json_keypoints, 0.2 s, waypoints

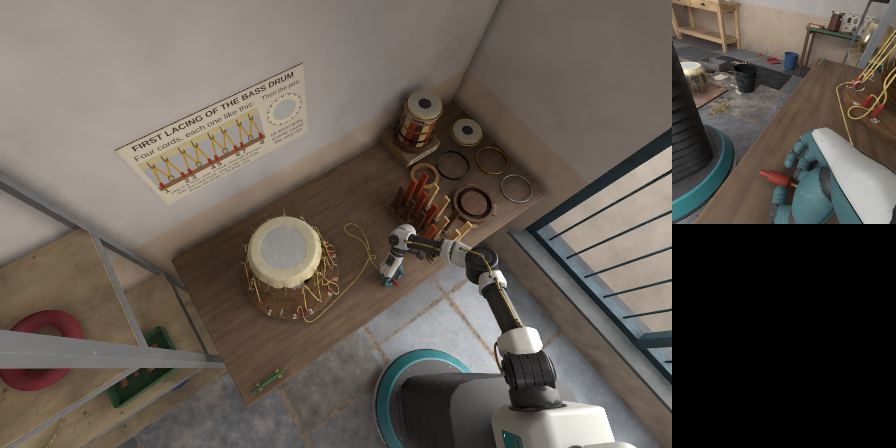R 222 -534 6, -26 37 -89, 82 57 0, 13, tips 18 27 107, 17 67 108, 7 44 74, -10 40 66, -21 39 60. Base. Camera 530 -230 1405, -6 -38 -92, -100 7 3
{"arm": {"points": [253.1, -578.9, 112.8, 208.2, -543.5, 6.0, 235.6, -524.4, 6.0], "thumb": [17.6, 27.0, 106.7], "index": [17.3, 67.1, 107.7], "middle": [6.5, 43.6, 74.5], "ring": [-9.9, 40.3, 66.0], "little": [-21.4, 39.4, 59.7]}, "base": [0.0, 0.0, 0.000]}

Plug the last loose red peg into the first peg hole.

{"arm": {"points": [253.4, -578.6, 107.4, 208.5, -543.5, 0.5, 235.9, -524.3, 0.5], "thumb": [17.5, 27.6, 106.5], "index": [17.2, 66.4, 107.9], "middle": [6.5, 43.6, 74.6], "ring": [-9.9, 40.4, 66.2], "little": [-20.8, 39.5, 59.1]}}
